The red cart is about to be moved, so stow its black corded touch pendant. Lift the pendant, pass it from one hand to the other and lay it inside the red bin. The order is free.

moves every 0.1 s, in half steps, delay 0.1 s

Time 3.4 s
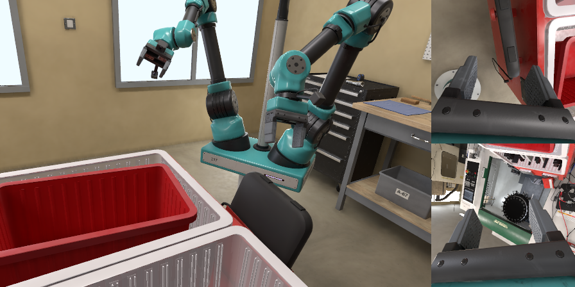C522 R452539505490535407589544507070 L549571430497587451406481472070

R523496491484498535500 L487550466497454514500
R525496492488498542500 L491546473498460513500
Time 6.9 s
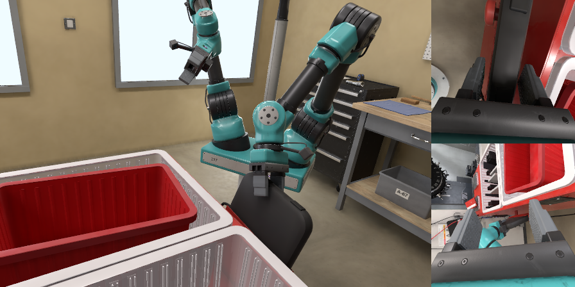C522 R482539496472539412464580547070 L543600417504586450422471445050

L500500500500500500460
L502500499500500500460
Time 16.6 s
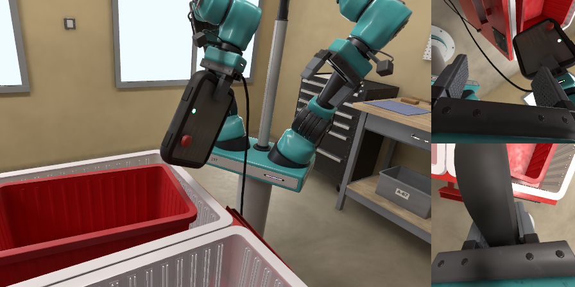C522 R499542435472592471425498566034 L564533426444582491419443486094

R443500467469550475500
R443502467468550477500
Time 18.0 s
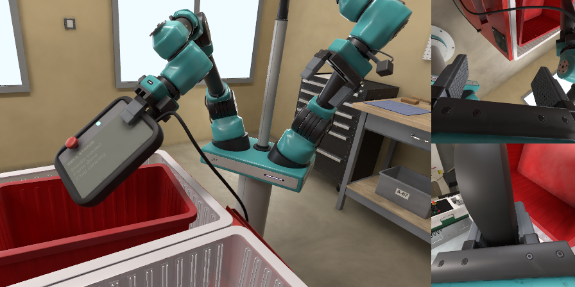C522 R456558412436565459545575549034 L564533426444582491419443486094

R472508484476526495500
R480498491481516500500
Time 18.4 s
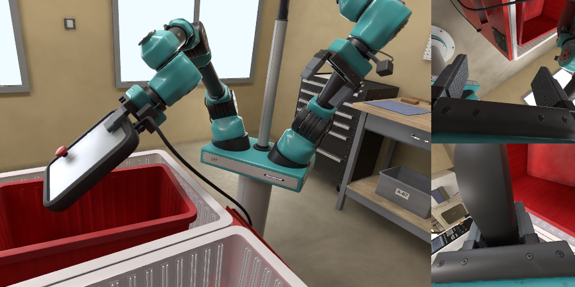C522 R450561409433564462556577530034 L564533426444582491419443486094

hold
hold
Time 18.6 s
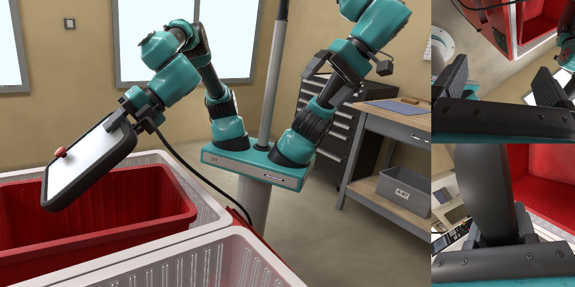C522 R450561409432563462556578528034 L564533426444582491419443486094

R501492502495500508500
hold
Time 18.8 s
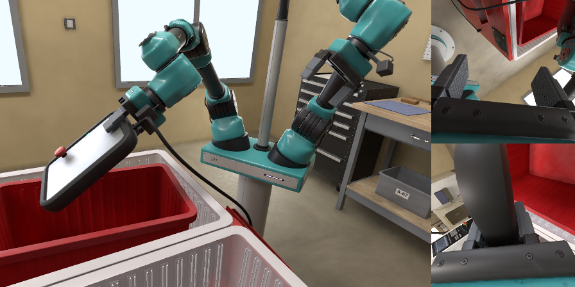C522 R450561409432563462556578528034 L564533426444582491419443486094

hold
R502492499 L502502499
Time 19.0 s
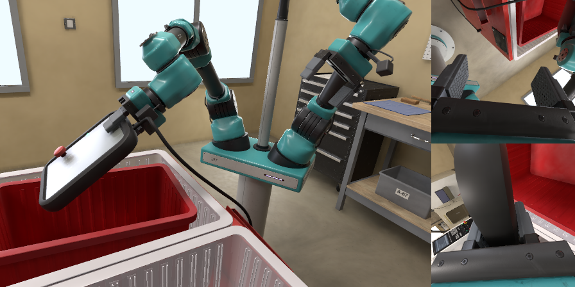C522 R450561409432562461555578528034 L564533426444582491419443486094

hold
hold
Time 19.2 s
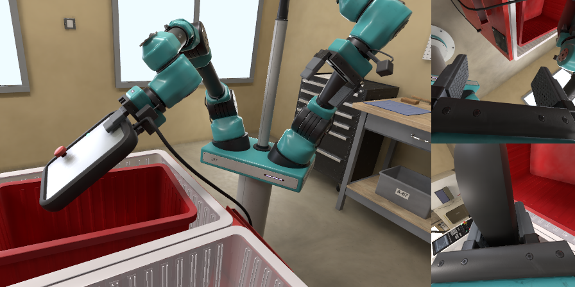C522 R450561409432562461555578528034 L564533426444582491419443486094

R501490502494502506500
hold
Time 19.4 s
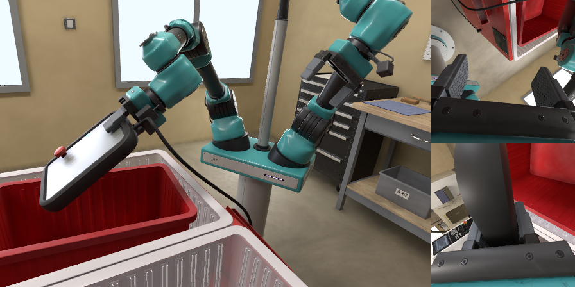C522 R450561409432562461555579528034 L564533426444582491419443486094

R499498498
R496512498
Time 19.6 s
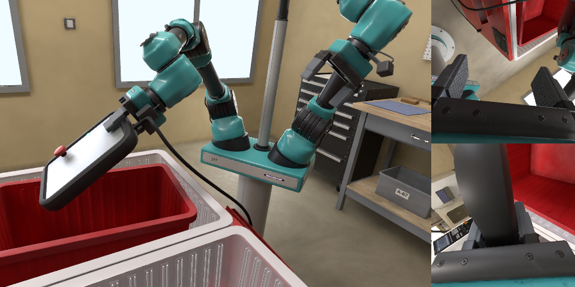C522 R450562408432562461555579528034 L564533426444582491419443486094

R492534495494502506500
R486556492492500507500
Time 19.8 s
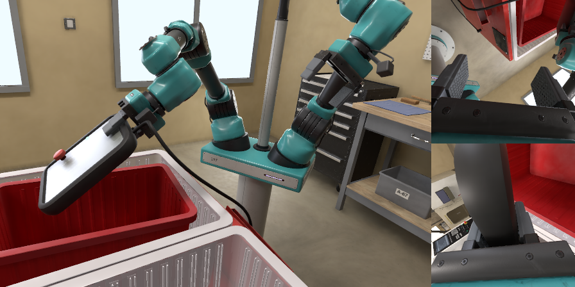C522 R449564408432562461555579527034 L564533426444582491419443486094

R482574490
R478580490496502505500
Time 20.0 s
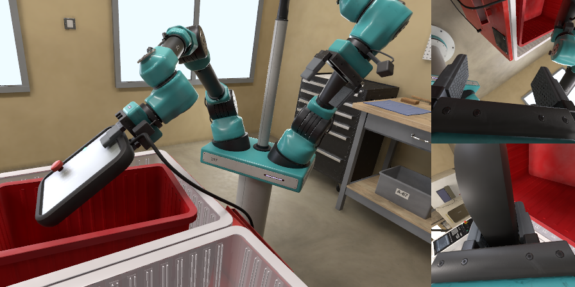C522 R447572407432560459555580526034 L564533426444582491419443486094

R477584488496502505500
R475582489
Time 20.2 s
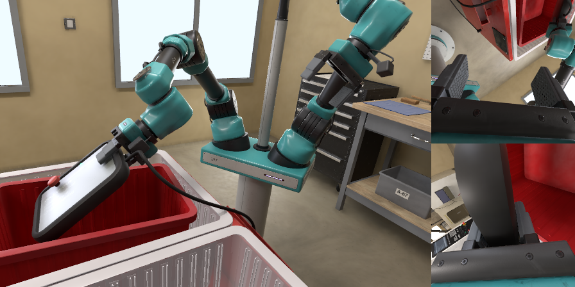C522 R444585405432560459555580526034 L564533426444582491419443486094

R476580491
R476580491
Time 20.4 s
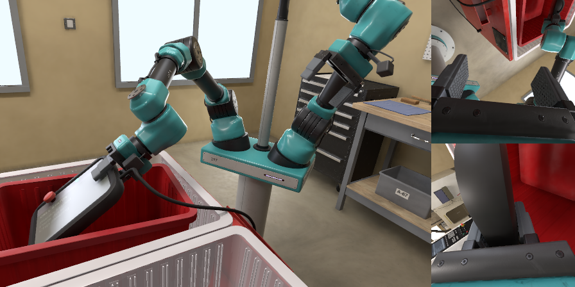C522 R441594404432560459555579526034 L564533426444582491419443486094

R475578489
R478572490
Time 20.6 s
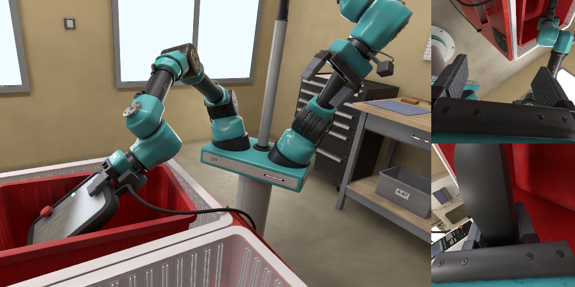C522 R438604402432561459555579526034 L564533426444582491419443486094

R481560492
R485546495
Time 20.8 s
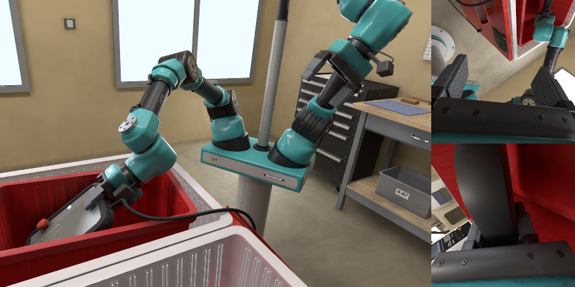C522 R436612401432561458555579526034 L564533426444582491419443486094

R491526496
R493514497
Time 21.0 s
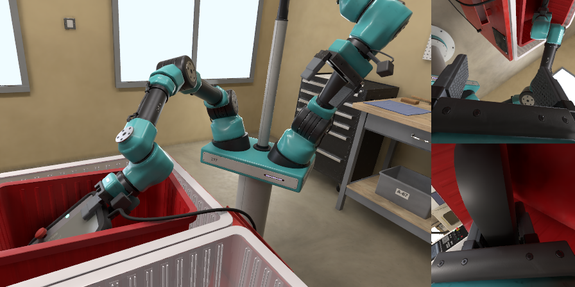C522 R435615401433561458555579526034 L564533426444582491419443486094

R495510499501502502521
hold
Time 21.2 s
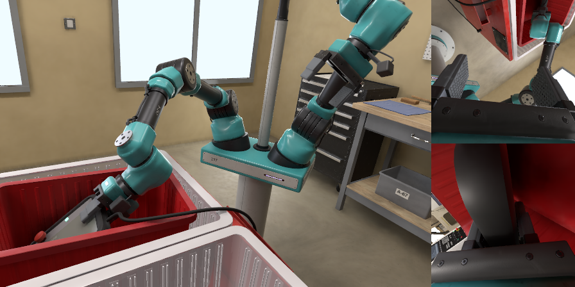C522 R435616400433561458556579526035 L564533426444582491419443486094

R497506502502502503500
hold
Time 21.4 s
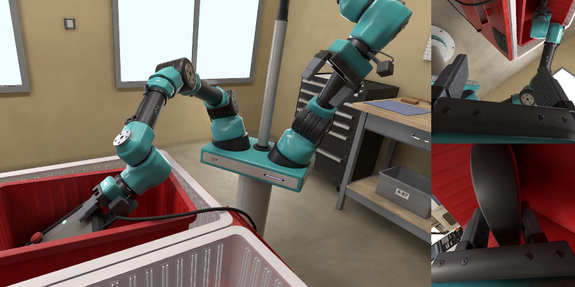C522 R435616400433561458555579526056 L564533426444582491419443486094

hold
hold
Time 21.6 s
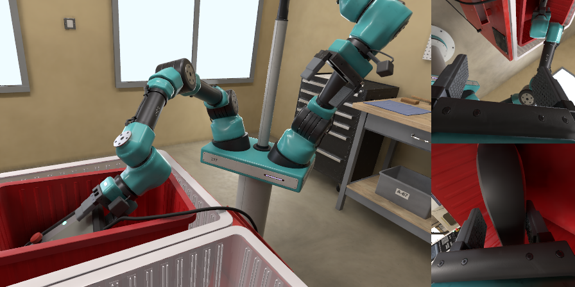C522 R434616401432560458555580526056 L564533426444582491419443486094

R503506501502500499538
R505512501504500495500
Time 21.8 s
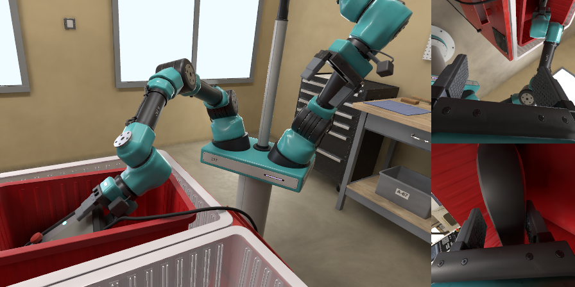C522 R434617401432560459555580526056 L564533426444582491419443486094

R509526504508500486500
R513540506513500478500
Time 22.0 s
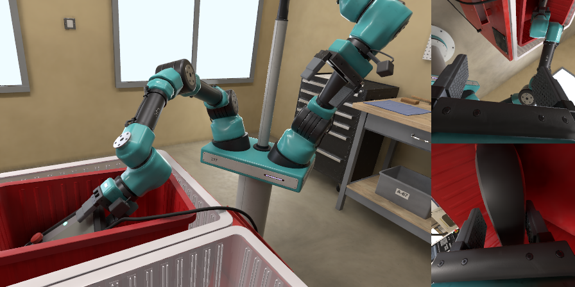C522 R435619401435564460558576527056 L564533426444582491419443486094

R516550507515498475500
R516554507515498475500
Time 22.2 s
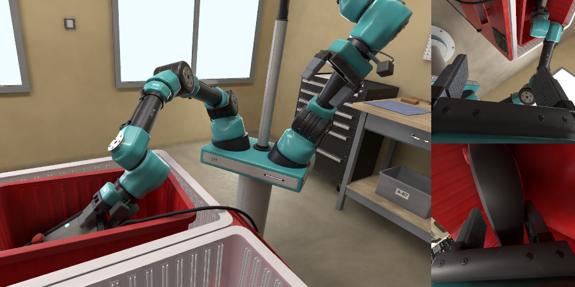C522 R436622401439570463563571530062 L564533426444582491419443486094

R514554508515498475500
R512554509515498475500
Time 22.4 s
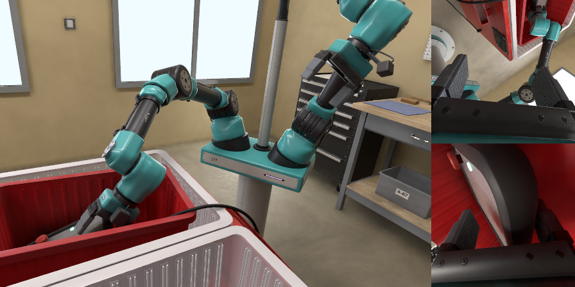C522 R438630402448579467570562535090 L564533426444582491419443486094

R514548508515498475500
R519546508513498476500
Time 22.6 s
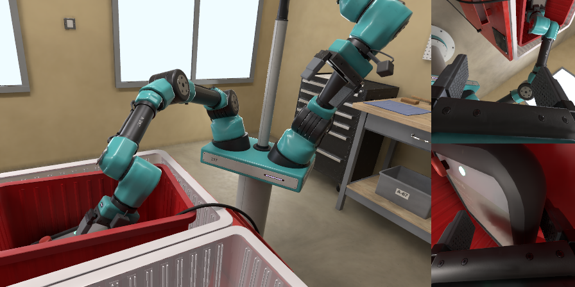C522 R439634403453583470574555538094 L564533426444582491419443486094

R528532511509498480500
R537516520508498486500
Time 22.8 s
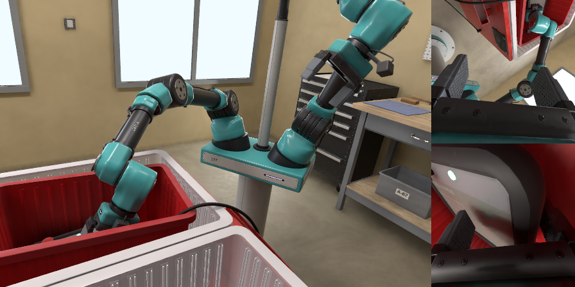C522 R442639404462589474579546541094 L564533426444582491419443486094

R535502519504500491500
R524500513
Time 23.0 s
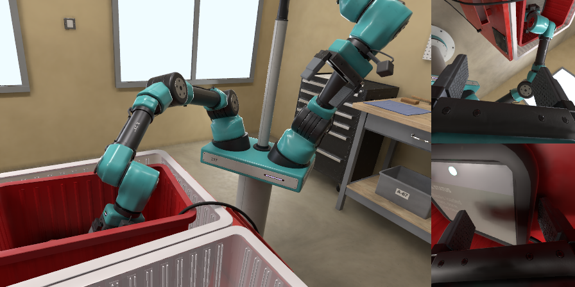C522 R446639406465590475580543542094 L564533426444582491419443486094

R514500508
R508500502502500499500
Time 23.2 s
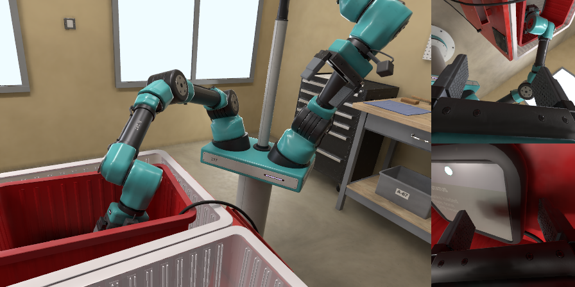C522 R448639407465590475580543541094 L564533426444582491419443486094

hold
hold
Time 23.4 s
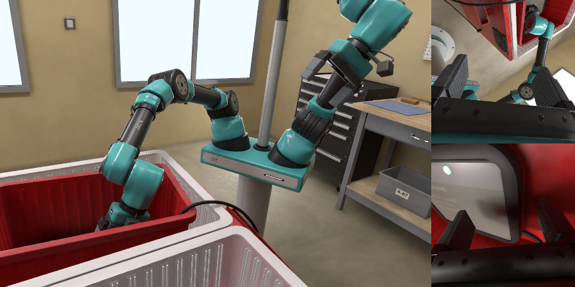C522 R448639407465591476581542542094 L564533426444582491419443486094

hold
R499492498
R498476497497500499500
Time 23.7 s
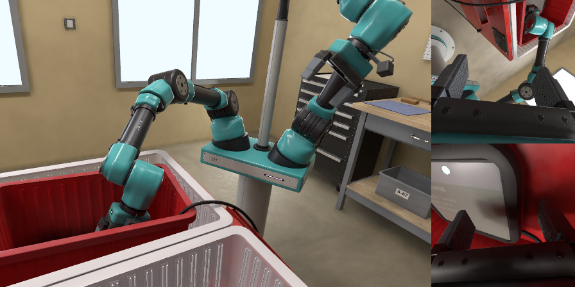C522 R448639407465591476581542542094 L564533426444582491419443486094

R498446492492500502500
R497422490490500503500
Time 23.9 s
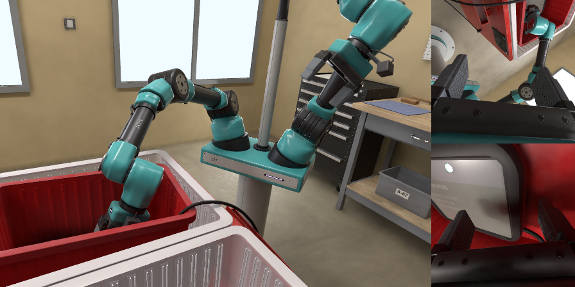C522 R448637406466590475581542541094 L564533426444582491419443486094

R498402492489498504500
R497396495489498504500
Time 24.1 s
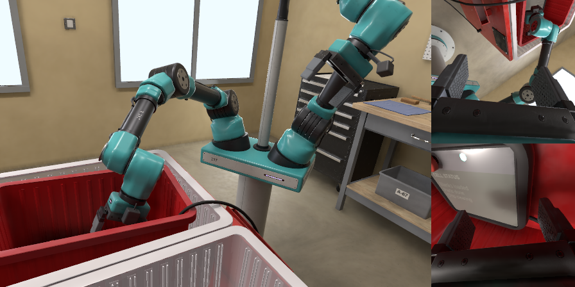C522 R448626405464589471580545539094 L564533426444582491419443486094

R500390500488500503500
R501394506489500502500
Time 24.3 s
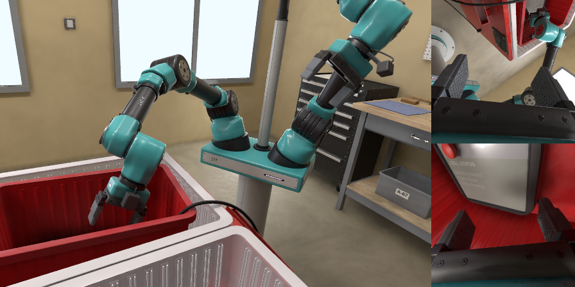C522 R447617405463587467579548538094 L564533426444582491419443486094

R505396516490498503500
R509396523492498502500
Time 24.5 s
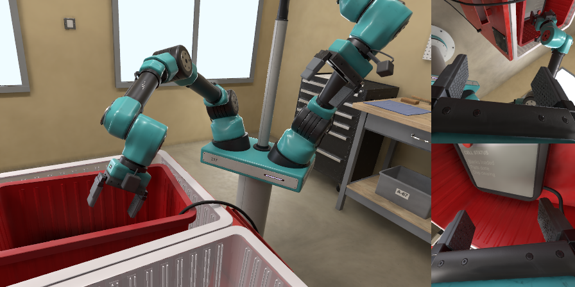C522 R448603406462585463578551536094 L564533426444582491419443486094

R513402534494498501500
R516410546496496500500
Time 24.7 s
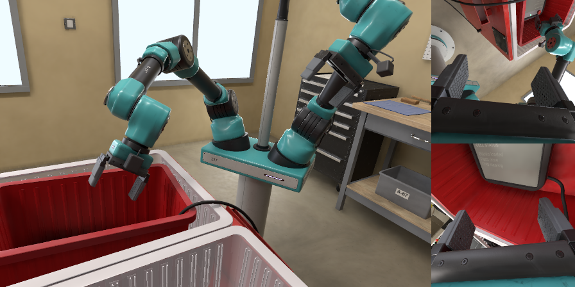C522 R449591409462583460578552535094 L564533426444582491419443486094

R518418557498496501500
R519432559500496500500
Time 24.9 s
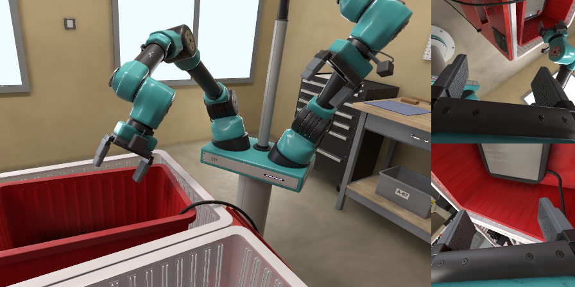C522 R451582415462582458577553535094 L564533426444582491419443486094

R517452548500496500500
R511474533
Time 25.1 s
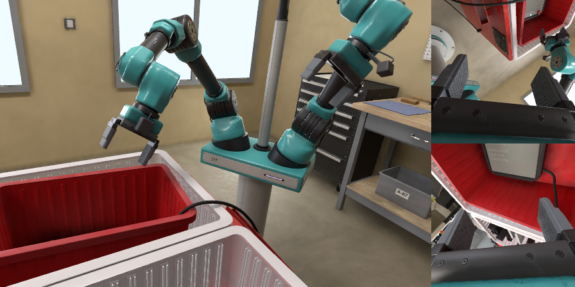C522 R453575421463582457576554536094 L564533426444582491419443486094

R506492518 L500500500
hold
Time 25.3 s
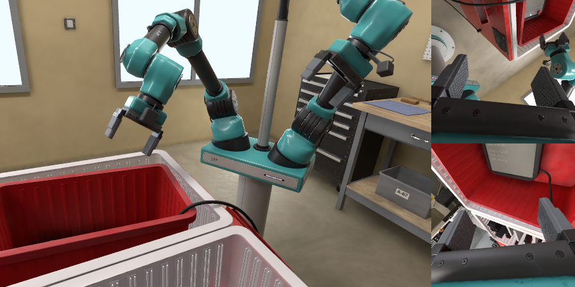C522 R454572425463582457576554537094 L564533426444582491419443486094

hold
hold
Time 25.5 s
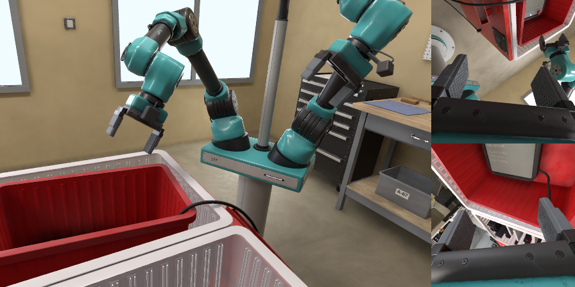C522 R454573425463582457576554537094 L564533426444582491419443486094

R500500500
hold
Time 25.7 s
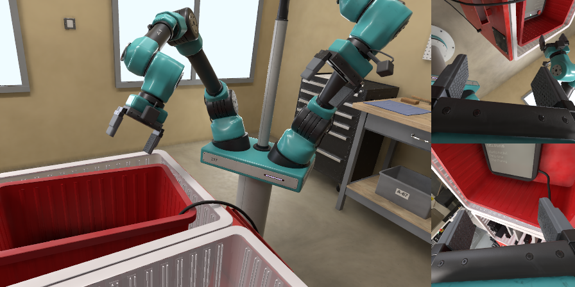C522 R454573425463582457576554537094 L564533426444582491419443486094

hold
hold
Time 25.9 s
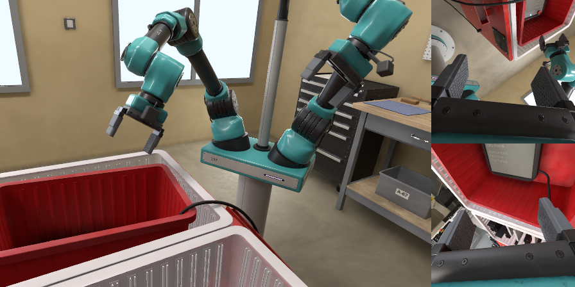C522 R454573425463582457576554537094 L564533426444582491419443486094

hold
hold
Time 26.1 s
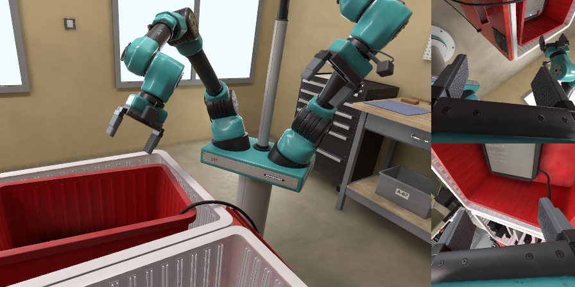C522 R454573425463582457576554537094 L564533426444582491419443486094

hold
hold
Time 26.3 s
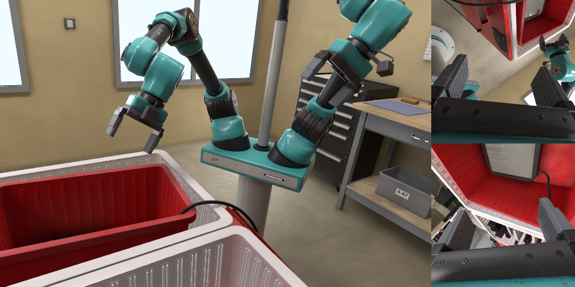C522 R454573425463582457576554537094 L564533426444582491419443486094

done
